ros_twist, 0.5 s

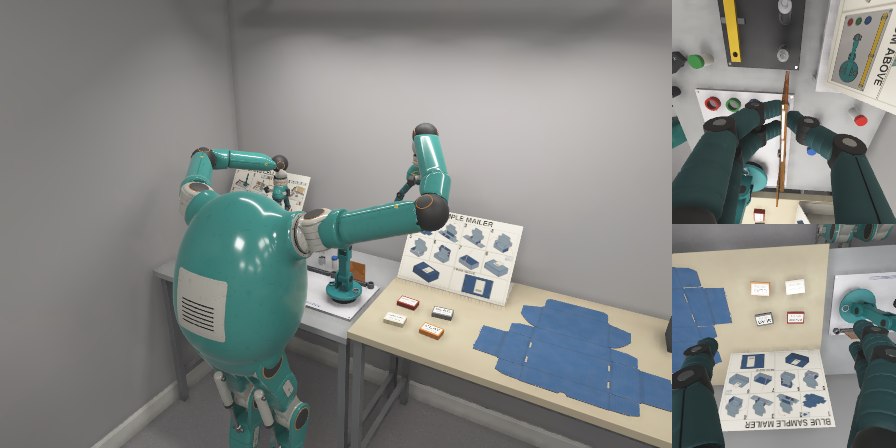R 306 -426 449, 0 1 -100, 0 100 1, 126, tips 0 -75 146, 12 74 147, -12 74 147. L 498 234 214, -3 -4 -100, 100 0 -3, 0, tips 0 9 145, 12 -7 146, -12 -7 147. Base. Camera -992 -867 985, 80 45 -40, 49 -87 1

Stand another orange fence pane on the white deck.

right_twist: {linear: {x: 0.000, y: 0.000, z: 0.000}, angular: {x: 0.00, y: 0.00, z: 0.00}}
right_gripper: {position: 0.126}
right_thumb: {thumb_x: 0.000, thumb_y: 0.000, thumb_z: 0.000}
right_index: {index_x: 0.000, index_y: 0.000, index_z: 0.000}
right_middle: {middle_x: 0.000, middle_y: 0.000, middle_z: 0.000}
left_twist: {linear: {x: 0.001, y: -0.196, z: -0.111}, angular: {x: -0.04, y: 0.02, z: 0.00}}
left_gripper: {position: 0.001}
left_thumb: {thumb_x: 0.000, thumb_y: 0.000, thumb_z: 0.000}
left_index: {index_x: 0.000, index_y: 0.000, index_z: 0.000}
left_middle: {middle_x: 0.000, middle_y: 0.000, middle_z: 0.000}
cmd_vel: {linear: {x: 0.000, y: 0.000}, angular: {z: 0.000}}
